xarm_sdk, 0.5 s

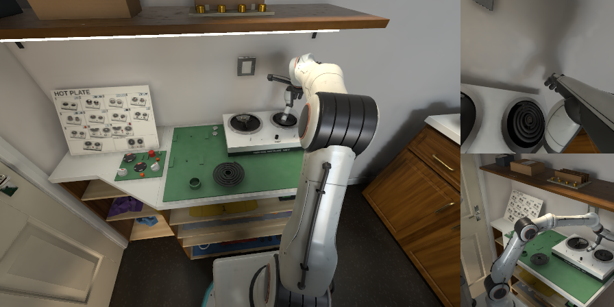R 761 -234 134, 0 0 -100, 87 -50 0, 136, tips 21 -52 149, 30 184 147, 6 185 148, -18 186 143, -44 179 116. Base. Head -7 46. Camera 22 146 631, 69 -8 -72, -12 -99 0
arm.set_servo_cartesian([760.7, -233.8, 133.8, -179.9, -0.1, 59.9])
arm.set_gripper_position(850)
arm.move_thumb(21.0, -52.2, 149.2)
arm.move_index(29.5, 184.3, 146.8)
arm.move_middle(5.8, 184.7, 148.0)
arm.move_ring(-17.6, 185.6, 142.9)
arm.move_little(-44.5, 179.3, 115.9)
base.move(0.0, 0.0, 0.0)
head.move(-6.9, 45.8)

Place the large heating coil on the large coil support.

arm.set_servo_cartesian([712.7, -175.7, 152.9, -180.1, 0.2, 53.7])
arm.move_thumb(21.4, -33.4, 164.1)
arm.move_index(29.5, 165.4, 165.7)
arm.move_middle(5.8, 165.7, 167.0)
arm.move_ring(-17.6, 165.9, 162.3)
arm.move_little(-40.2, 161.9, 135.1)
